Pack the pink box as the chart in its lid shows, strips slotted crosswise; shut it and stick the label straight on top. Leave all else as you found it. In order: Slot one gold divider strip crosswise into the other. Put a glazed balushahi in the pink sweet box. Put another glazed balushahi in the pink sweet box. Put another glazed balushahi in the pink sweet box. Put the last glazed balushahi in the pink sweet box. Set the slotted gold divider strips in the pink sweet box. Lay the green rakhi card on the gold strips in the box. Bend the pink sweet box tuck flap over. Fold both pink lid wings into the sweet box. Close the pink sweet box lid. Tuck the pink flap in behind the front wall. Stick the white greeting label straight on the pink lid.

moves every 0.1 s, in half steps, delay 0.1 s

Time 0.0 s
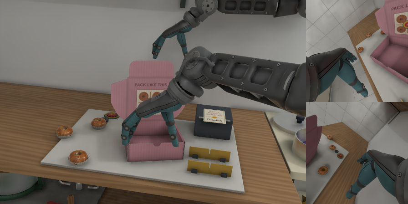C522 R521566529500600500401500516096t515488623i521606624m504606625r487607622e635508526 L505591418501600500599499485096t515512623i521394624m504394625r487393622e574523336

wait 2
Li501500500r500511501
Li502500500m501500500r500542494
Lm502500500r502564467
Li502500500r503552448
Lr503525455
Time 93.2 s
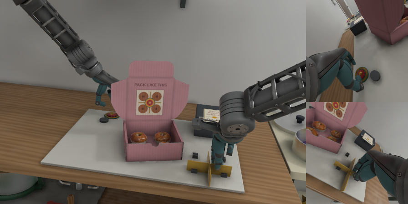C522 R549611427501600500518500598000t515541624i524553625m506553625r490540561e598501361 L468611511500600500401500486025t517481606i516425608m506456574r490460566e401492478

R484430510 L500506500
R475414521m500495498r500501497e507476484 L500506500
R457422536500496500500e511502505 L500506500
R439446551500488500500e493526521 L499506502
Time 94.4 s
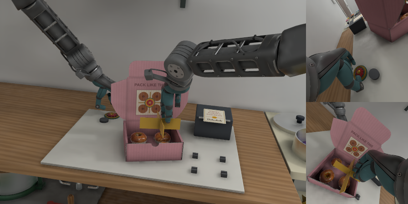C522 R514592456501600500493501600000t515540624i524553625m506553625r490542556e582513372 L468615511500600500401500486025t517481606i516425608m506456574r490460566e403495477

R490502508
R499502502 L501502498
hold
hold
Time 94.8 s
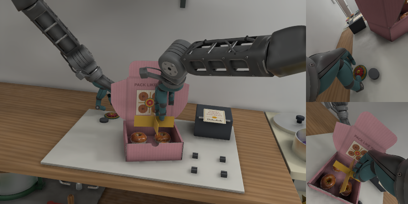C522 R511592458500600499490501600000t515540624i524553625m506553625r490542556e579515376 L468615512500600500401500486025t517481606i516425608m506456574r490460566e403495477

R500502500
R494520508500502500500
R489542515500504500500
R491556511e487516529
R497556503
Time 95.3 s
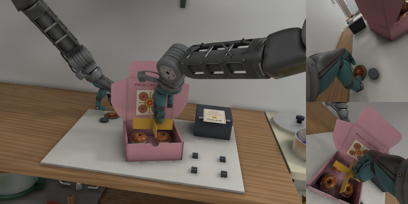C522 R510596459500600499492501600000t515540624i524553625m506553625r490542556e577516378 L468615511500600500401500486025t517481606i516425608m506456574r490460566e403495477

R501552498
R500542500
R500524500
hold
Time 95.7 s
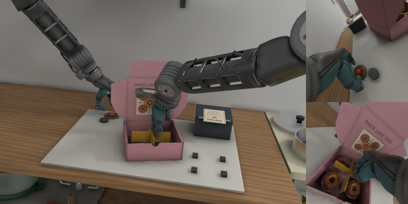C522 R510606459500600499492501600000t515540624i524553625m506553625r490542556e576519382 L468615512500600500401500486025t517481606i516425608m506456574r490460566e403495477

R500500500
hold
hold
R500504500
R500510500
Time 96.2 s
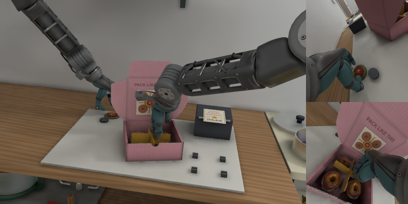C522 R510607459500600499492501600000t515540624i524553625m506553625r490542556e576519383 L468615512500600500401500486025t517481606i516425608m506456574r490460566e403495477

R499512502500502500500
R499512502
R500512500
R501512498
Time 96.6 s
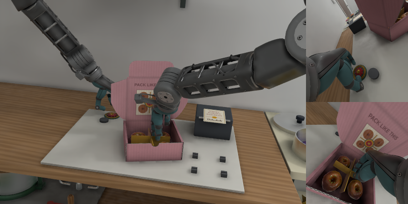C522 R510610460500600499493501600000t515540624i524553625m506553625r490542556e575519384 L468615511500600500401500486025t517481606i516425608m506456574r490460566e403495477

R501512498
R501500498
R501498498
hold
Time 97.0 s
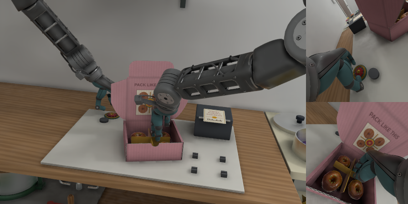C522 R510610460500600499493501600000t515540624i524553625m506553625r490542556e575520384 L468615512500600500401500486025t517481606i516425608m506456574r490460566e404495477

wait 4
Rt501506498i499497499m500496498r500501500
Rt500502500i500499500m500499500r500501500
Rt500498500i500502500m500502500r500499500
Rt500497500i500504500m500504500r500499500
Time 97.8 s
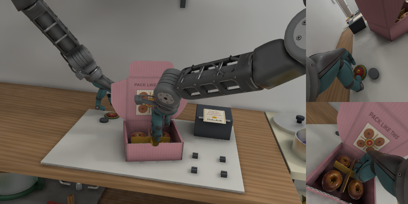C522 R510610460500600499493501600000t515539624i524553626m506553626r490543556e575520384 L468615512500600500401500486025t517481606i516425608m506456574r490460566e403495477

Rt500494500i500507500m500507500r500499501
Rt500494500m500506500r500499505
Rt500496500i500504500m500505500r500499507
Rm500503500r500500507
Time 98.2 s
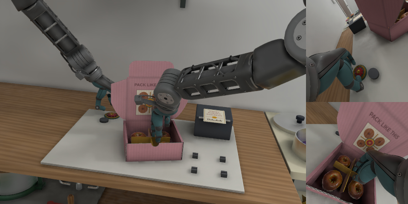C522 R510610460500600499493501600011t515534624i524560625m506560625r490541559e575520384 L468615511500600500401500486025t517481606i516425608m506456574r490460566e403495477

Rm500501500r500499505
hold
R500494500r500499502
R503478499
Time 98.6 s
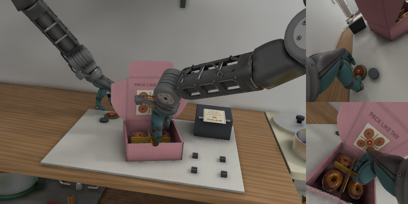C522 R510610460500600499493501600013t515533624i524561625m506561625r490540565e575520384 L468615512500600500401500486025t517481606i516425608m506456574r490460566e403495477

R507456499
R521430498
R539418500500496504500
R565428501496486514500e595486475
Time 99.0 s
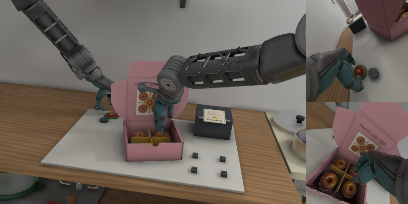C522 R512599459499600499493501600013t515533624i524561625m506561625r490540566e577518380 L468615512500600500401500486025t517481606i516425608m506456574r490460566e404495477

R585442506494478523500e639490500
R597450514494472528500e666488525
R598452512493472530500e677474546
R598454512490472531500
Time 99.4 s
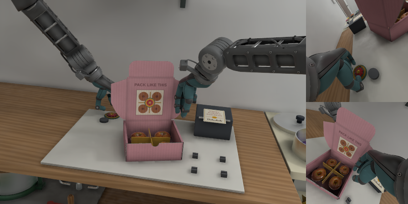C522 R529587460484599494476502597013t515533624i524561625m506561625r490540566e602515378 L468615511500600500401500486025t517481606i516425608m506456574r490460566e404495477

R598456512490472531500
R596458511491472529500
R586464509492476527500
R554478507494486517500
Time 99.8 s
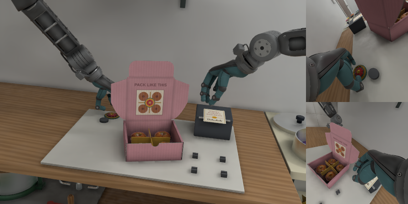C522 R548578462467593484457500590013t515533624i524561625m506561625r490540566e637503393 L468615511500600500401500486025t517481606i516425608m506456574r490460566e403495477

R521494503
R497500497
hold
hold
